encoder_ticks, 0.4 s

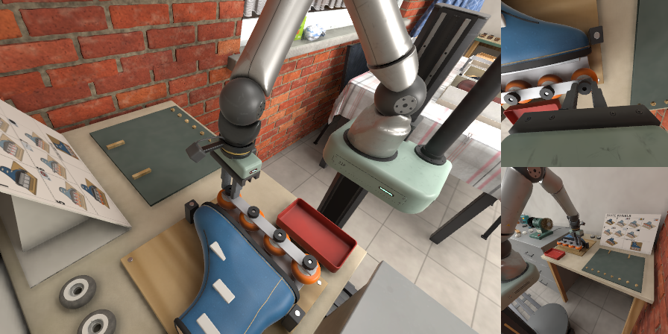R joints 56 40 48 114 -42 46 -157, 484 -146 97, 0 -1 -100, -10 -99 1, 24. Torso joints 525. Base. Camera 761 102 526, -59 -43 -69, -69 71 14
2680,2499,2594,3340,1571,2569,259,24,525,0,0,2048

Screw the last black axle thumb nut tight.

2594,2454,2476,3335,1681,2528,676,22,525,0,0,2048
